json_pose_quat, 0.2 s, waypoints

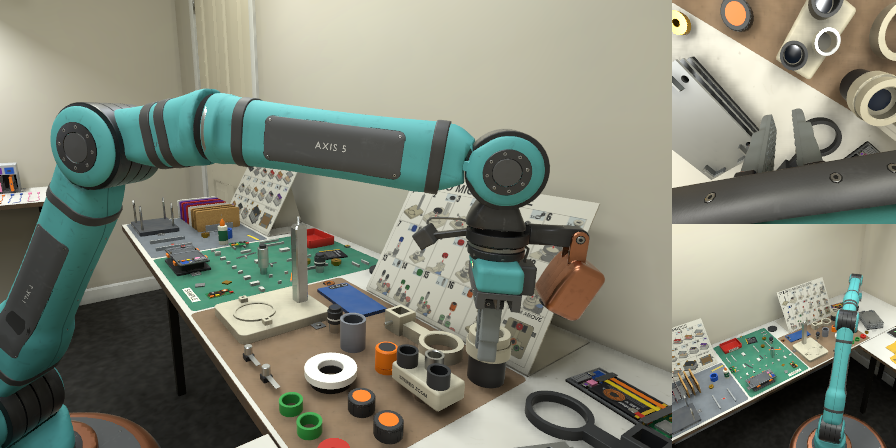R 6 -867 903, 0 1 -100, 100 1 0, 19. Base. Camera -507 -795 1182, 94 22 -24, 23 -97 0
{"arm": {"position": [0.006, -0.867, 0.903], "rotation": [0.001, -0.703, -0.711, -0.004], "gripper": 0.019}, "base": [0.000, 0.000, 0.000]}

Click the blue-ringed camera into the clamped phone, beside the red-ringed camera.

{"arm": {"position": [-0.015, -0.937, 0.910], "rotation": [-0.002, -0.698, -0.716, -0.002]}}
